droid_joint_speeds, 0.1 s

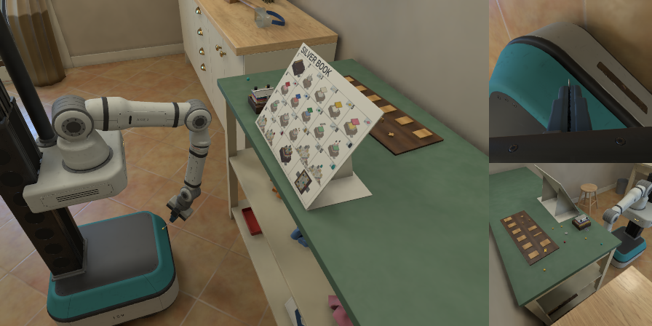R joints -6 98 97 57 18 -98, 293 81 274, -43 22 -88, 59 -67 -46, 1. Torso joints 359. Base. Camera 291 -1033 1506, 23 73 -64, 95 -31 -1

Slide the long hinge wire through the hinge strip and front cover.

[-0.11, -0.28, 0.24, -0.52, -0.11, 0.72, 1.00, 0.000, 0.000, 0.000, 0.00]
